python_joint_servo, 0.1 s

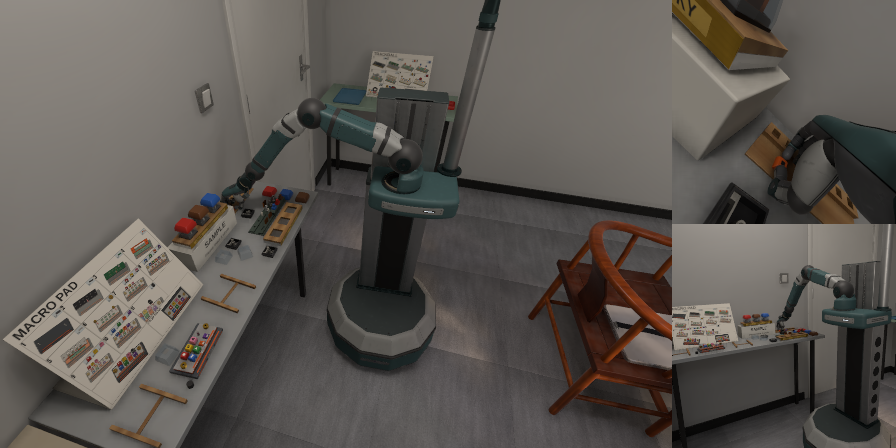R joints 92 64 79 -3 0, 47 -689 755, 0 -5 -100, -4 -100 5, 4, tips 18 33 106, 18 60 107, 7 44 72. Torso joints 617. Base. Camera 1117 -31 1691, -74 -14 -65, -19 98 1
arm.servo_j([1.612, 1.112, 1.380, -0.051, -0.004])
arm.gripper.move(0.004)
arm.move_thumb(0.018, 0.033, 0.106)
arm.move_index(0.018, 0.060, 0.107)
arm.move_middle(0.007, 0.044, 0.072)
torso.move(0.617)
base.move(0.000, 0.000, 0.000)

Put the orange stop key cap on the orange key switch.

arm.servo_j([1.612, 1.083, 1.396, -0.036, -0.004])
arm.gripper.move(0.000)
arm.move_thumb(0.019, 0.040, 0.103)
arm.move_index(0.019, 0.054, 0.104)
arm.move_middle(0.007, 0.044, 0.069)
